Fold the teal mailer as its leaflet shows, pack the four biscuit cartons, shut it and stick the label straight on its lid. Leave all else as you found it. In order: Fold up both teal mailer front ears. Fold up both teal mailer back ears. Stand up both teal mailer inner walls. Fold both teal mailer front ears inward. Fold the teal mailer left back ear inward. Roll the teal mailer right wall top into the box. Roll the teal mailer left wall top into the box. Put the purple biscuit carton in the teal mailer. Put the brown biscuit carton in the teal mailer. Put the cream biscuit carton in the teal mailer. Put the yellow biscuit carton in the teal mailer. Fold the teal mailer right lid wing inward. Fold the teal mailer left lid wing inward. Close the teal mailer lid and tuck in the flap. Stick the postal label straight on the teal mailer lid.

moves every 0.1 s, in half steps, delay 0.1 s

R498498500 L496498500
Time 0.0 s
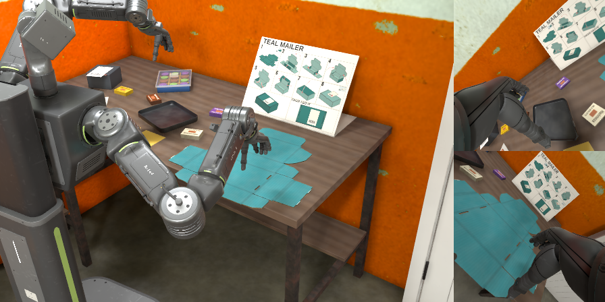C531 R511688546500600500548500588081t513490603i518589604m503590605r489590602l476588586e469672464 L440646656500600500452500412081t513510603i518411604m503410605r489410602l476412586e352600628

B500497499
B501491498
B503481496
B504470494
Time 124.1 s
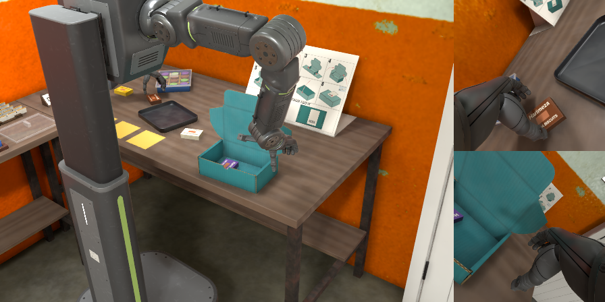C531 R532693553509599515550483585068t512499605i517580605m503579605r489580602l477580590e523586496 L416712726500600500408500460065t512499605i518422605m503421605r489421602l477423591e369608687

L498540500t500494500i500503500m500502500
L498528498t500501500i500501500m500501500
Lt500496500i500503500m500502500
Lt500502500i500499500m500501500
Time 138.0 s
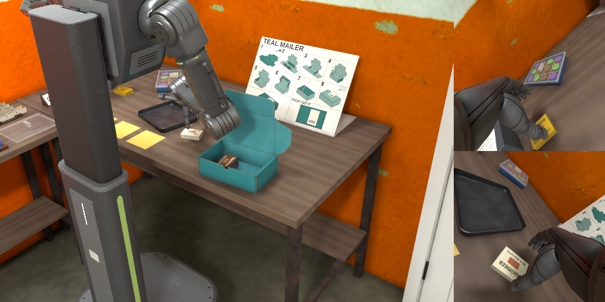C531 R461707644500600500532500595068t512499605i517580605m503579605r489580602l477580590e490660554 L382695743511599512440516422068t513501605i518421606m503420605r489420602l478421590e338605673

L483564543481490517500
L494558524483496517500e580534536
L499540508489500513500
hold
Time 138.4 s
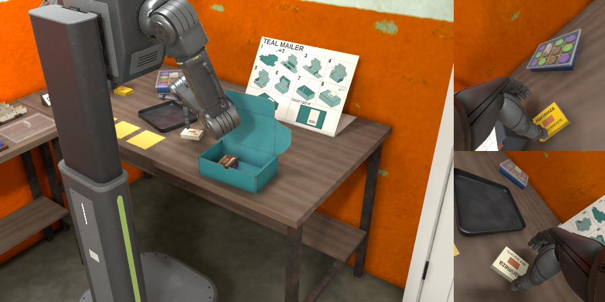C531 R461707645500600500532500595068t512499605i517580605m503579605r489580602l477580590e490660554 L379705750503600502444503417068t513501605i518421606m503420605r489420602l478421590e351610680

L500508496498500504500
hold
hold
hold
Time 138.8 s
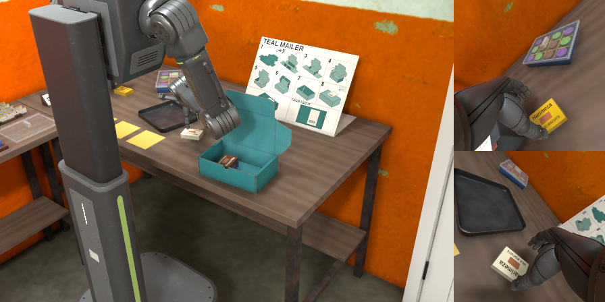C531 R461707644500600500532500595068t512499605i517580605m503579605r489580602l477580590e490660554 L379707750500600500444500417068t513501605i518421606m503420605r489420602l478421590e352611681

hold
hold
R502498496 L502496494
hold
L504496494
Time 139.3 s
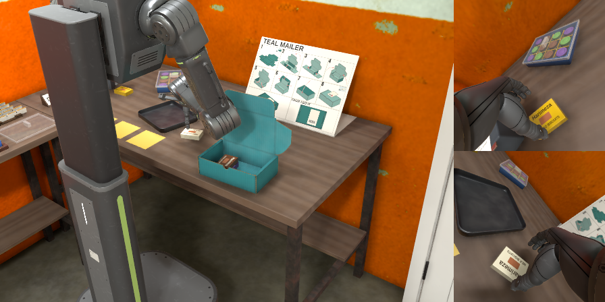C531 R461707644500600500532500595068t512499605i517580605m503579605r489580602l477580590e490660554 L379707750500600500444500417068t513501605i518421606m503420605r489420602l478421590e352610681

hold
hold
hold
R506518494 L498516500
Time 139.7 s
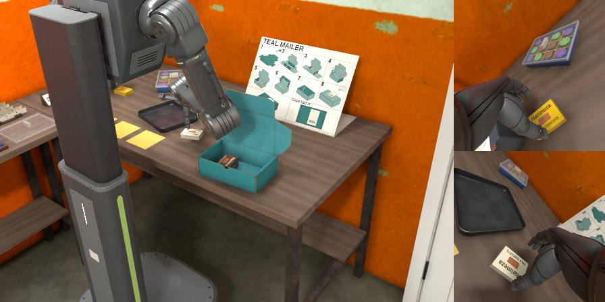C531 R461707644500600500532500595068t512499605i517580605m503579605r489580602l477580590e490660554 L379707750500600500444500417068t513501605i518421606m503420605r489420602l478421590e352610681

R513536493t500501500i500499500m500499500r500499500l500499500 L496534502t500499500i500501500m500501500r500501500l499499500
R513550493i500498500 L494548500t500497500
R508552495t500506501i500496501m500498500r500498500l500499501 L496550500t500499500m500502500r500502500l499501500
R504548496500500500500t500502500i500498500m500498500r500498500l499501500 L498546498t500499500i500499500m500501500
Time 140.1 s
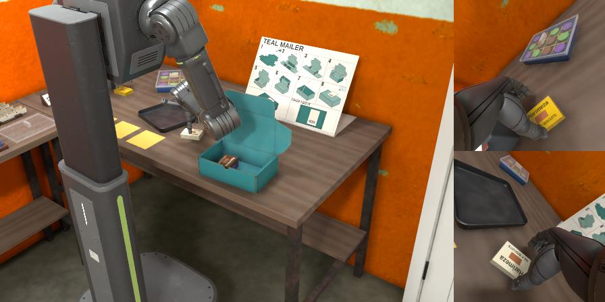C531 R463713644500600500532500595065t513501605i517577606m503578605r489579602l478577591e490660553 L379713750500600500444500417065t513499605i518422606m503421605r489422602l477421590e356618679

R502542496m500499500 L500540496t500494500i499502500m500502500
Rt500497499m500499500 L500526496t500501500i499500500m500500499
R500514496t500499500m500499500 Lt500497500i500501500m500502500
Rt500505500i500497500m500497500 Lt499502499i500501499m500501500
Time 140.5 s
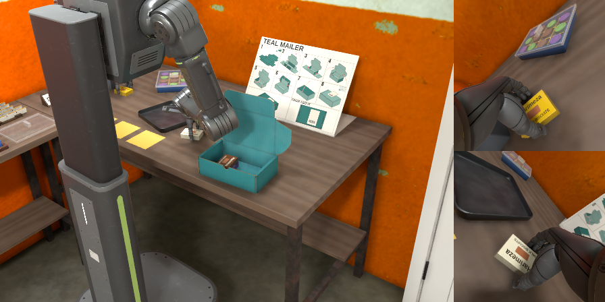C531 R463719644500600500532500595064t512501605i517577605m503577605r489577602l477578590e488661553 L379719750500600500444500417062t513497605i517422606m503423605r489422602l477422590e361625678

Rt500504500m500497500r500497500l500497501 L500498498t500499500i500501500m500503501r500503500l500508502
Ri500495500m500495500r500495500l500495501 Lt500496500i500504500m500505500r500505500l500510502
Rt500502500i500495500m500495500r500495500l500496501 Lt500495500i500505500m500505500r500505500l500508501
Rt500503500i500495500m500495500r500495500l500494500 Li500504500m500505500r500505500l500505500
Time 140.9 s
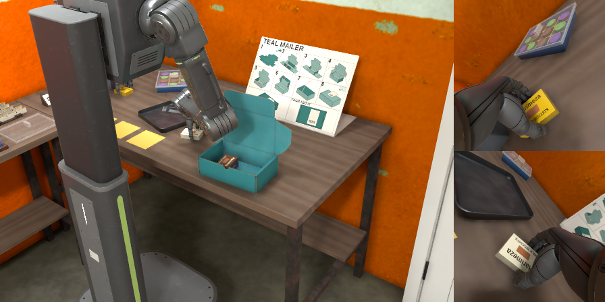C531 R463719643500600500532500595054t513505605i517571605m503572605r489573602l477574592e488661553 L378719750500600500444500417055t513494605i517426606m503428605r489427602l477431592e362625678

Ri500495500m500495500r500495500l500495500 Lt500496500i500504500m500505500r500505500l500504500
Rt500503500i500495500m500495500r500495500l500495500 Lt500496500i500505500m500505500r500505500l500504500
Rt500503500i500495500m500495500r500495500l500495500 Lt500496500m500505500r500505500l500504500
Rt500503500i500495500m500495500r500495500l500495500 Lt499500500i500505500m500505500r500505500l500504500
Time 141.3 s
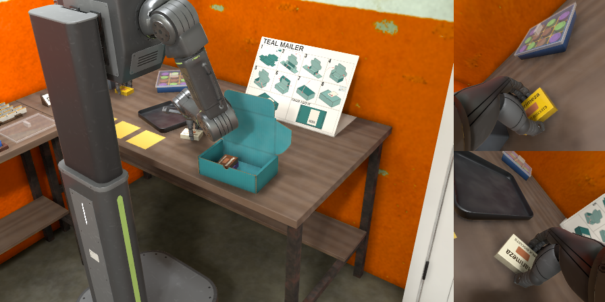C531 R463719643500600500532500595046t513508605i517566605m503566605r489567602l477567592e488661553 L379719750500600500444500417046t513491605i517432605m503433605r489433602l477436592e362625678

Rt500499500i500499500m500499500r500494500l500495500 Li500505500m500500499r500505500l500505500
Rt500505500i500498500 Li500505500m500499500r500499500l500505500
Rt500511499i500497499m500499499r500499500 Lt500499500i500501500m500501500r500501500l500502500
Rt500513499i500495499m500498499r500498500 Lt500493500i500501500m500503500l500498500
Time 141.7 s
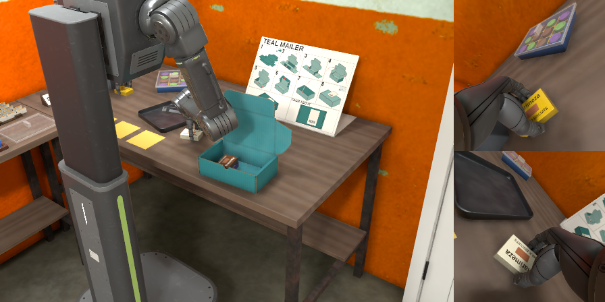C531 R463719643500600500532500595044t513508605i517565605m503565605r489563602l477562592e488661553 L379719750500600500444500417046t512493605i517435606m503433605r489435602l477441592e362625678

Ri500494499 Lt501488499i500504499m500504499
Rt500512499i500491499m500495500l500497500 Lt501486499i500506499m500504499
Rr501496499 Lr500502500
Lt500487498i500508499m500505499l500501500
Ri500493499
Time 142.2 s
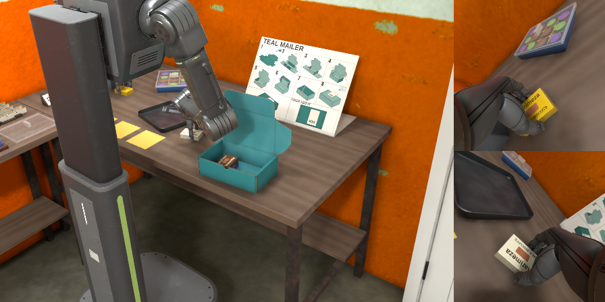C531 R463719643500600500532500595042t513509605i517563605m503563606r490563602l477560592e488661553 L379719751500600500444500417042t513490604i517435605m503435605r489435602l477439592e362625678

Lt500488499r500503499
hold
hold
R500478498 L500478496
R500456498502500498500 L500458496
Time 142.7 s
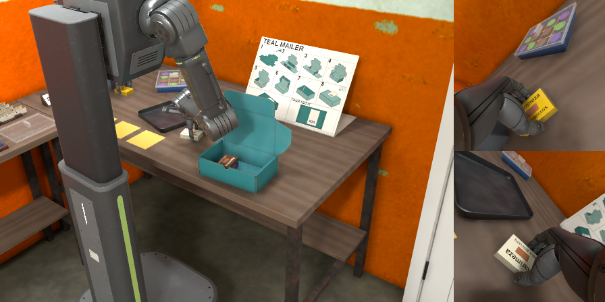C531 R463719643500600500532500595042t514509605i518563605m503563606r490563602l477559592e488661553 L379719750500600500444500417042t513491605i517436605m503436605r489436602l477440592e361624678

R500424498508500497500e519494491 L498432496506500496500
R498404494516500495500e523494484 L498414494513500493500
R493390481523494494500 L499400492517500487500
R486392467525486492500t499513498m500497499r500498500 L499394492519500485500
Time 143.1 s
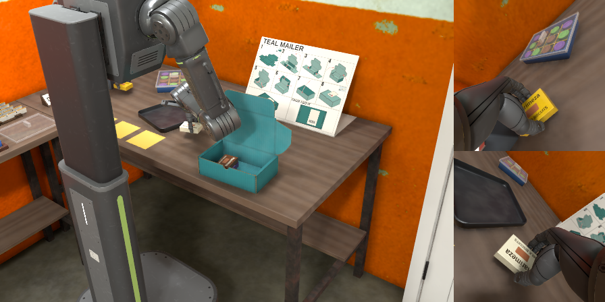C531 R463707644502600505532494595042t514509605i518563605m503563606r490563602l477559592e492660551 L378709751502600504444504417042t513491605i517436605m503436605r489436602l477440592e349612678

R478414446521474493500 L498406494517500487500
R471442432516464497500 L500426496515500491500
R466470419510458499500 L500456498
R464486415506454500500e552468440 L502478498504500496500
